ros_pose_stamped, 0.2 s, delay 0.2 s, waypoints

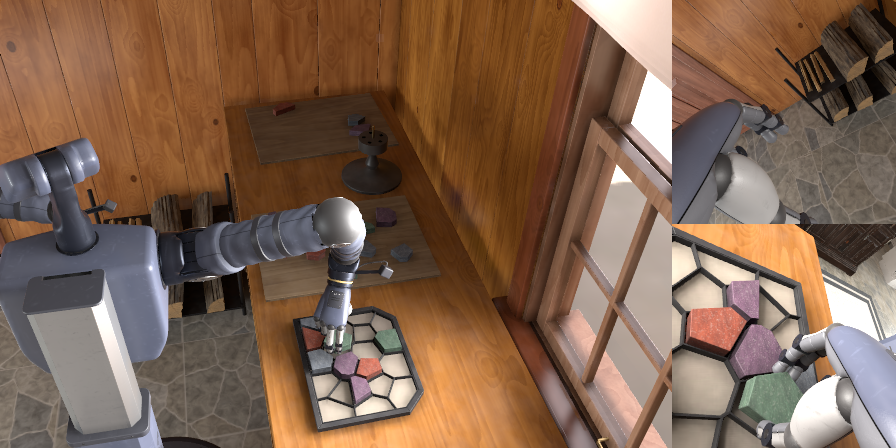R 34 -512 875, 1 2 -100, -90 43 0, 46, tips 16 15 124, 24 75 126, 6 76 126, -10 42 56, -22 42 51. L 411 84 946, 0 0 -100, -99 -15 0, 85, tips 15 3 125, 24 -97 125, 6 -97 126, -10 -40 66, -21 -39 59. Base. Camera -1027 -313 2143, 75 -14 -64, -18 -98 0
right_pose: {position: {x: 0.0337, y: -0.5123, z: 0.8754}, orientation: {x: -0.532, y: 0.847, z: 0.007, w: 0.009}}
right_gripper: {position: 0.0458}
right_thumb: {thumb_x: 0.0155, thumb_y: 0.0146, thumb_z: 0.1245}
right_index: {index_x: 0.0242, index_y: 0.0746, index_z: 0.1256}
right_middle: {middle_x: 0.0064, middle_y: 0.0762, middle_z: 0.1255}
right_ring: {ring_x: -0.0103, ring_y: 0.0420, ring_z: 0.0563}
right_little: {little_x: -0.0219, little_y: 0.0417, little_z: 0.0511}
left_pose: {position: {x: 0.4115, y: 0.0836, z: 0.9456}, orientation: {x: -0.757, y: 0.653, z: 0.002, w: 0.001}}
left_gripper: {position: 0.0851}
left_thumb: {thumb_x: 0.0154, thumb_y: 0.0033, thumb_z: 0.1246}
left_index: {index_x: 0.0241, index_y: -0.0967, index_z: 0.1254}
left_middle: {middle_x: 0.0065, middle_y: -0.0968, middle_z: 0.1255}
left_ring: {ring_x: -0.0099, ring_y: -0.0401, ring_z: 0.0660}
left_little: {little_x: -0.0213, little_y: -0.0386, little_z: 0.0594}
base: {forward: 0.0000, left: 0.0000, turn_left: 0.000}

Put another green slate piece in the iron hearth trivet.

right_pose: {position: {x: 0.0338, y: -0.5118, z: 0.8694}, orientation: {x: -0.532, y: 0.847, z: 0.008, w: 0.012}}
right_gripper: {position: 0.0320}
right_thumb: {thumb_x: 0.0161, thumb_y: 0.0287, thumb_z: 0.1226}
right_index: {index_x: 0.0232, index_y: 0.0675, index_z: 0.1245}
right_middle: {middle_x: 0.0063, middle_y: 0.0689, middle_z: 0.1241}
right_ring: {ring_x: -0.0105, ring_y: 0.0422, ring_z: 0.0562}
right_little: {little_x: -0.0212, little_y: 0.0409, little_z: 0.0517}
left_pose: {position: {x: 0.4116, y: 0.0839, z: 0.9455}, orientation: {x: -0.759, y: 0.651, z: -0.001, w: 0.000}}
left_gripper: {position: 0.0853}
left_thumb: {thumb_x: 0.0155, thumb_y: 0.0041, thumb_z: 0.1245}
left_index: {index_x: 0.0240, index_y: -0.0969, index_z: 0.1254}
left_middle: {middle_x: 0.0064, middle_y: -0.0970, middle_z: 0.1255}
left_ring: {ring_x: -0.0099, ring_y: -0.0400, ring_z: 0.0655}
left_little: {little_x: -0.0206, little_y: -0.0388, little_z: 0.0589}
base: {forward: -0.0003, left: 0.0000, turn_left: -0.001}
